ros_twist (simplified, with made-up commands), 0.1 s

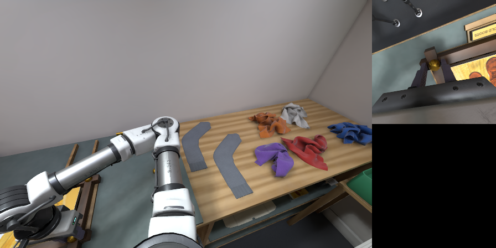R 454 269 903, 0 -1 -100, 11 99 -1, 35. Base. Camera 251 -25 1428, 74 -23 -64, -30 -96 0

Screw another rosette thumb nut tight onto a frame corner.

twist: {linear: {x: -0.001, y: -0.003, z: -0.003}, angular: {x: 0.01, y: 0.07, z: 2.20}}
gripper: {position: 0.035}
cmd_vel: {linear: {x: 0.000, y: 0.000}, angular: {z: 0.00}}
